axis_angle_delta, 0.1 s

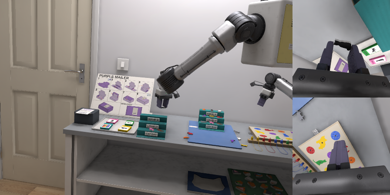R 307 -327 936, 23 15 -96, 53 -85 -1, 0. L 530 277 901, 14 0 -99, -7 100 -1, 34. Base. Camera -807 1117 1250, 86 -47 -19, -46 -88 7

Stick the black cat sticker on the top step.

right position: 0.0 0.0 0.0; gripper: 0.1
left position: -1.5 3.3 0.0; rotation: -0.02 0.12 0.99 22.0; gripper: 3.3
base: 0.0 0.0 0.0
